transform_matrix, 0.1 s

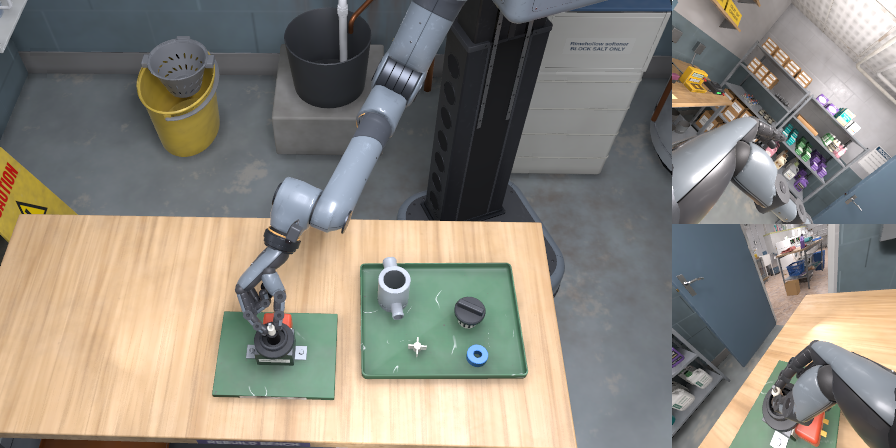R 411 -715 107, 75 1 -66, -18 -96 -21, 0, tips 17 35 123, 24 57 124, 6 45 64, -14 43 56. L 563 22 496, 25 -96 -12, -97 -25 -2, 96, tips 17 13 122, 29 -106 123, 6 -107 125, -18 -107 121. Base. Camera 1009 -779 1222, -55 18 -81, 34 94 -2
right matrix: 0.637 -0.178 0.750 0.411 -0.278 -0.961 0.008 -0.715 0.719 -0.214 -0.661 0.107; gripper: 0.000; thumb: 0.017 0.035 0.123; index: 0.024 0.057 0.124; middle: 0.006 0.045 0.064; ring: -0.014 0.043 0.056
left matrix: 0.013 -0.968 0.252 0.563 -0.125 -0.252 -0.960 0.022 0.992 -0.019 -0.125 0.496; gripper: 0.096; thumb: 0.017 0.013 0.122; index: 0.029 -0.106 0.123; middle: 0.006 -0.107 0.125; ring: -0.018 -0.107 0.121
base: 0.000 0.000 0.000

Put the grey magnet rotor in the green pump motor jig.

right matrix: 0.636 -0.178 0.751 0.411 -0.278 -0.960 0.008 -0.715 0.719 -0.214 -0.661 0.102; thumb: 0.021 0.046 0.119; index: 0.023 0.046 0.119; ring: -0.013 0.043 0.056
left matrix: 0.011 -0.968 0.252 0.563 -0.125 -0.252 -0.960 0.022 0.992 -0.021 -0.124 0.496
base: 0.000 0.000 -0.001
